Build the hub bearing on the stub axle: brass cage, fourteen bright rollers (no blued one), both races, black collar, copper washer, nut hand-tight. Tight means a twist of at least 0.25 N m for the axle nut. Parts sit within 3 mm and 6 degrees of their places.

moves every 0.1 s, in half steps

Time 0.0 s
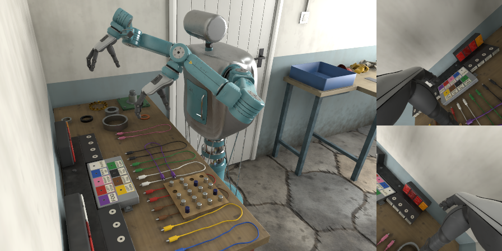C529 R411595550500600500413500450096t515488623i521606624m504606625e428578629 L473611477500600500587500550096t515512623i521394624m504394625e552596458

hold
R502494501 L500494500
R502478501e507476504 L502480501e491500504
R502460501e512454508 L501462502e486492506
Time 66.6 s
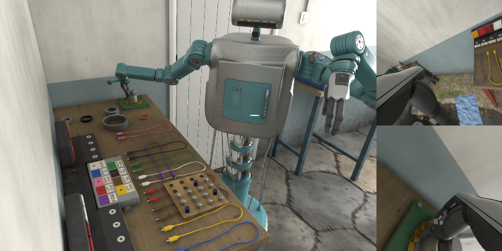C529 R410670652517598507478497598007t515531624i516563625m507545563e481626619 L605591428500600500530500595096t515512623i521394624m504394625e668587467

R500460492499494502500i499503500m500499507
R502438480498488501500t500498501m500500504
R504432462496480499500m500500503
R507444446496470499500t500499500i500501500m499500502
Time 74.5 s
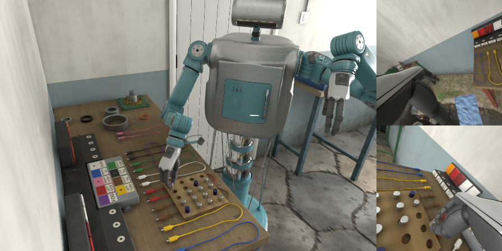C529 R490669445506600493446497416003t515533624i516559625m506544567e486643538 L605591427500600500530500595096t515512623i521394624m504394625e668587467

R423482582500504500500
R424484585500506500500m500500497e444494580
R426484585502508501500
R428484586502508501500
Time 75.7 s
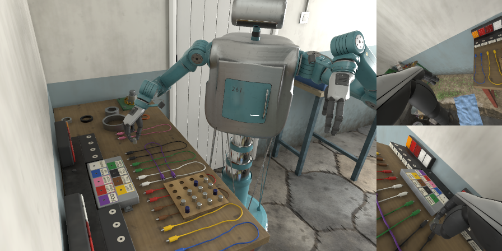C529 R446658506504600491425497433003t515533624i516559625m507544563e467633594 L605591428500600500530500595096t515512623i521394624m504394625e668587467

R449484600502524501500
R452484603502526501500
R456484604502526501500
R458484605500528500500
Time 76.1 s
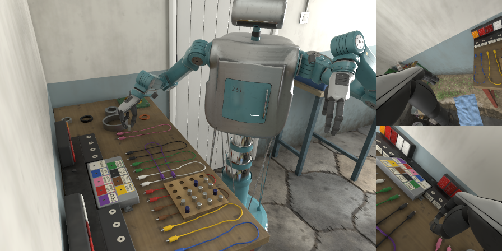C529 R438655525502600491416497446003t515533624i516559625m507544563e476631609 L605591428500600500530500595096t515512623i521394624m504394625e668587467

R460486605500530500500
R464486606502532501500
R465484609502534501500t502512497m500501499
R469484610502536501500
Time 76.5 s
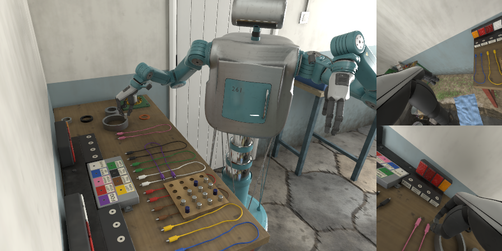C529 R429651551500600490405497470003t515533624i516559625m507545563e488631619 L605591427500600500530500595096t515512623i521394624m504394625e668587467

R474486609502538501500e547492532
R476486608502538501500e544490529
R478486608500538500500e541492524
R481488605500538500500
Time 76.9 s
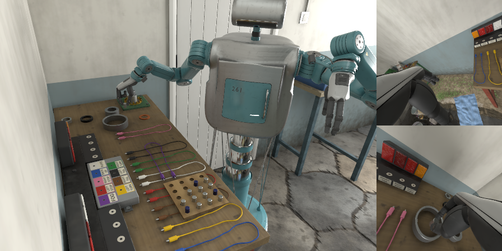C529 R424648571498600491400497494003t516533624i516559625m507545562e498629625 L605591428500600500530500595096t515512623i521394624m504394625e668587467

R486490602502540501500
R488490601502540501500
R491490599502540501500
R492492595500540500500
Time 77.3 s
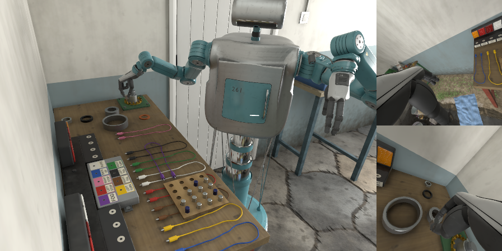C529 R422646595495600492404497527003t516533624i516559625m507545562e504628627 L605591428500600500530500595096t515512623i521394624m504394625e668587467

R495492592500538500500
R497494593502538501500
R499496591502540501500
R500496587502540501500e508490508
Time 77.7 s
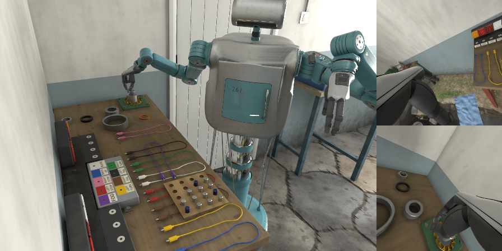C529 R421644615493600494415497553003t516533624i516559625m507545562e508628628 L605591428500600500530500595096t515512623i521394624m504394625e668587467

R501500585500540500500
R503502586500538500500
R505506585500538500500
R506510583502540499500
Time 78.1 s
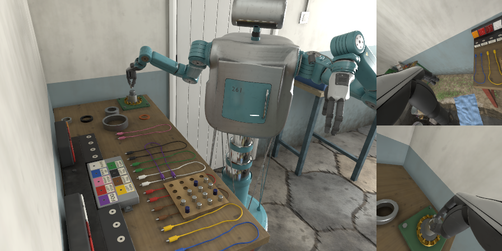C529 R422645633492600496434498575003t516533624i516559625m507545562e509627629 L605591428500600500530500595096t515512623i521394624m504394625e668587467

R506516581502540501500
R507526579502538501500
R509544577500538500500
R509562571500536500500
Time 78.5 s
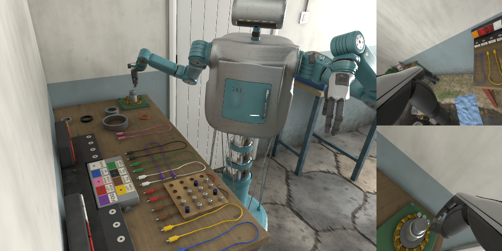C529 R424652650491600498458498591003t516533624i516559625m507545562e509628628 L605591428500600500530500595096t515512623i521394624m504394625e668587467

R507574550502526501500e506516487
R505574528502514501500
R503554511
R501530502
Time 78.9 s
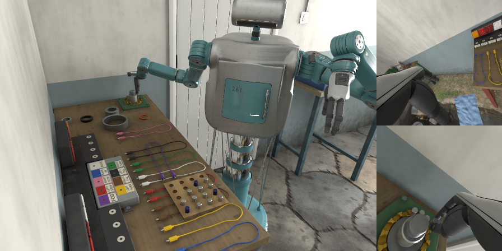C529 R425665656491600500467497594003t516533624i516559625m507545562e510631625 L605591428500600500530500595096t515512623i521394624m504394625e668587467

R501512498
hold
hold
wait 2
R500510500
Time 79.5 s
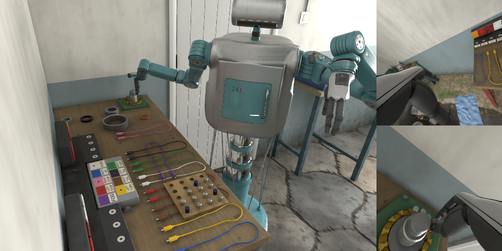C529 R425667656491600500466497594003t516533624i516559625m507545562e510632625 L605591428500600500530500595096t515512623i521394624m504394625e668587467

R500518500
R502518501
R500512500
R499504498
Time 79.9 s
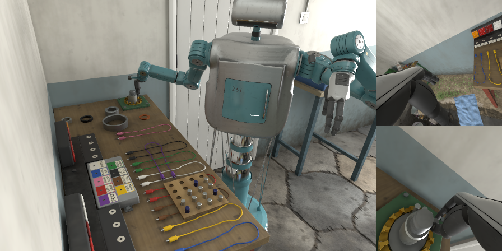C529 R425670656491600500466497594003t516533624i516559625m507545562e510633624 L605591427500600500530500595096t515512623i521394624m504394625e668587467

R497502495
R497504497
hold
R502504501
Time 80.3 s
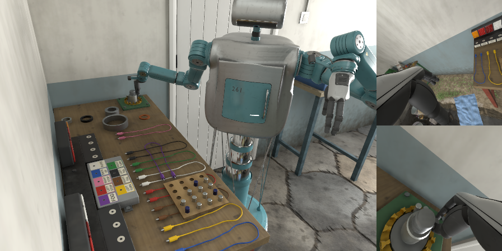C529 R425670655491600500466497594003t516534624i516559625m507545562e510633624 L605591428500600500530500595096t515512623i521394624m504394625e668587467

R502504501
R502504501
hold
hold
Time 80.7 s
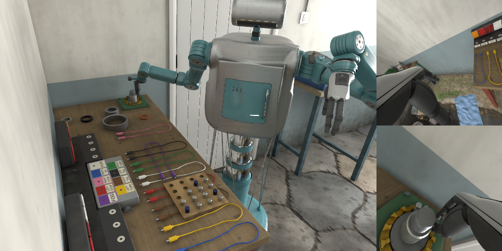C529 R425671655491600500466497594003t516533624i516559625m507545562e511634624 L605591428500600500530500595096t515512623i521394624m504394625e668587467

hold
Rt501506498i501494498
Rt500501500i500499500
Rt500499500i500501500
Rt500498500i500502500
Rt500498500i500502500
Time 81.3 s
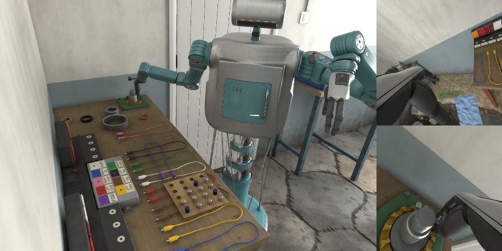C529 R425671655491600500466497594006t515532624i516561625m507545562e511634624 L605591428500600500530500595096t515512623i521394624m504394625e668587467

Rt500498500
hold
Ri500502500m500499505
R498492499t500497500i500504500m500499504
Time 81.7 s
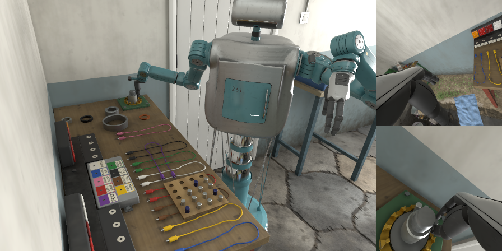C529 R425671655491600500466497594009t515530624i516562625m507545563e511634624 L605591428500600500530500595096t515512623i521394624m504394625e668587467

R498478499m500499508
R498454493500498500500m500500505
R497428482500494500500i499501500m500500503
R490418462498486499500m500500502
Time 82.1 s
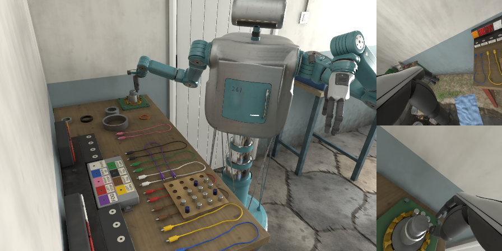C529 R424659653490600500463497593012t515527624i515566625m507544570e509631626 L605591428500600500530500595096t515512623i521394624m504394625e668587467

R485424436496478501500m500500502
R481440414495470503500e485488508
R480460399493466502500m500500502e484492504
R480476393494462500500m499500502
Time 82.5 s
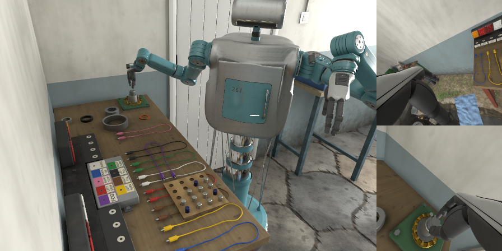C529 R420648634490599494444500583012t515527624i515566625m507544572e506629627 L605591427500600500530500595096t515512623i521394624m504394625e668587467

R481486389493462502500
R484494387493462502500
R488496387493462502500m500500501
R492500388491462502500
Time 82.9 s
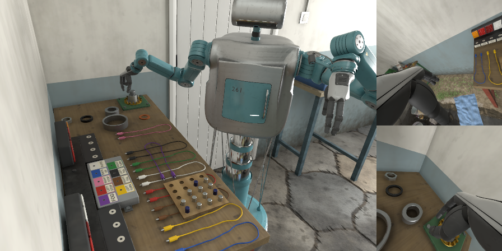C529 R417646609491599487423501564012t515527624i515566625m506543574e502631625 L605591427500600500530500595096t515512623i521394624m504394625e668587467

R496504389491464502500e481510486
R500506388493464502500e481508486
R503508387493464502500e480510482
R508510388493464502500e479512478
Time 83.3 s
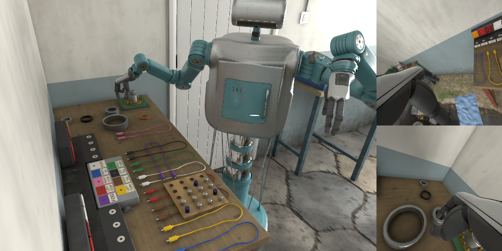C529 R417648585494598480409503541012t515527624i515566625m506543574e498633621 L605591428500600500530500595096t515512623i521394624m504394625e668587467

R513510387493466502500e479512480
R519512389493466502500
R522512390493466502500
R526512391494468500500
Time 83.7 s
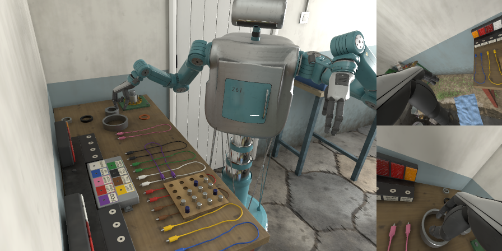C529 R421650561498597475401502517012t515527624i515566625m506543574e493636617 L605591428500600500530500595096t515512623i521394624m504394625e668587467

R532512393496470501500
R538514394495470503500
R544516396493472502500e480510474
R549516399494474500500
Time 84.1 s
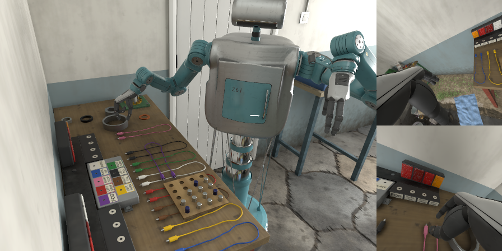C529 R430654538502596472400501496012t515527624i515566625m506543574e488638611 L605591428500600500530500595096t515512623i521394624m504394625e668587467

R553514401496474501500
R558514404496476501500
R563516408496478501500
R567516411496480501500
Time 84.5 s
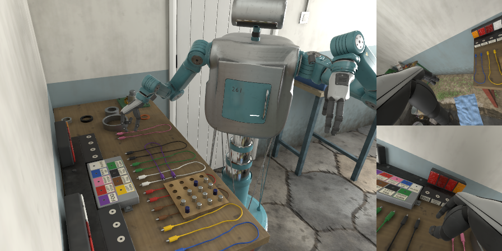C529 R443657518506595471402500479012t515527624i515566625m506543574e485641602 L605591428500600500530500595096t515512623i521394624m504394625e668587467

R572516412496480501500
R576516415496482501500
R580516421496484499500
R584514424496486499500e509520444
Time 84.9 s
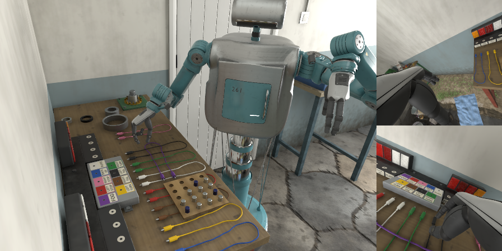C529 R457660502509595469405499468012t515527624i515566625m506543574e485647591 L605591428500600500530500595096t515512623i521394624m504394625e668587467

R587514427498486499500e514520442
R590514432498488501500e523524440
R591516434498490499500
R594514437498490499500
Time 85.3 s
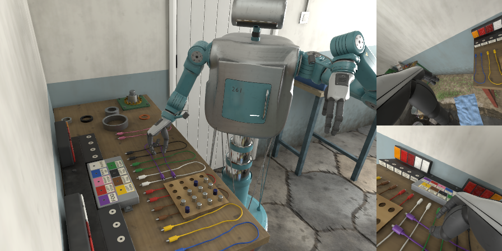C529 R478663485511594469409498459012t515527624i515566625m506543574e489651577 L605591427500600500530500595096t515512623i521394624m504394625e668587467

R598514440498492499500
R599514443498494499500
R601512445498494499500e547510445
R602512448498494499500e522500442
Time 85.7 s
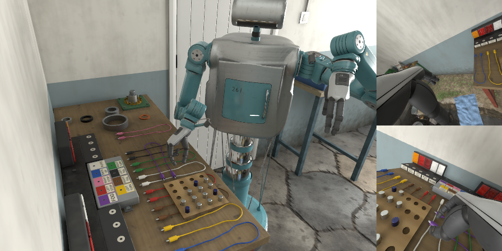C529 R500666473513594468411497455012t515527624i515566625m506543574e500655565 L605591427500600500530500595096t515512623i521394624m504394625e668587467

R603512452e508494436
R595514458500498500500e521494441
R585514464e540498455
R565510475
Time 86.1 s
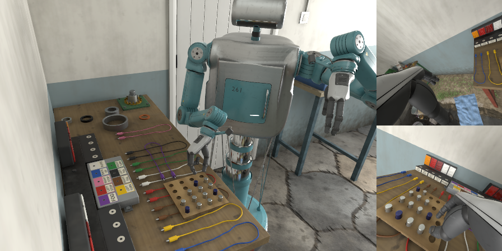C529 R519669464513594469411496454012t515527624i515566625m506543574e505654552 L605591427500600500530500595096t515512623i521394624m504394625e668587467

R539508486
R518508495
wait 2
R500500500
hold
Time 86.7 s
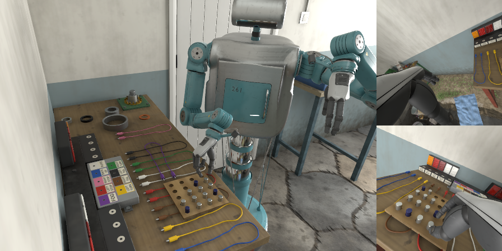C529 R523670463513594469411497454012t515527624i515566625m506543574e509654550 L605591428500600500530500595096t515512623i521394624m504394625e668587467

hold
R502510494
R505520491
R504524493
